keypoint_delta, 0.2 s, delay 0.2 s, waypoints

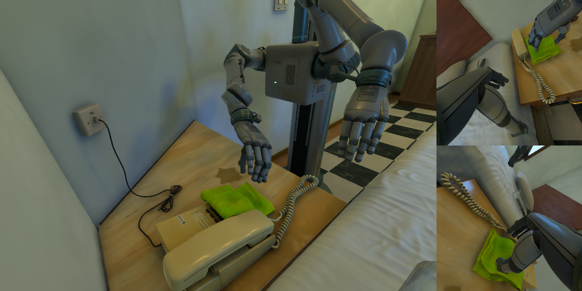R 60 326 417, -24 89 -39, 54 -21 -82, 60, tips 15 10 122, 21 85 123, 4 85 123, -12 86 120, -28 86 105. L 291 260 420, 0 100 0, 59 0 81, 93, tips 15 10 122, 21 -103 119, 4 -105 123, -13 -106 119, -28 -102 98. Camera 404, -5 49 87, 100 9 0

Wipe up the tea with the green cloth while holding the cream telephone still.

R495551495497500503502498496t500500500i500500500m500500500r500500500l500500500 L500501500
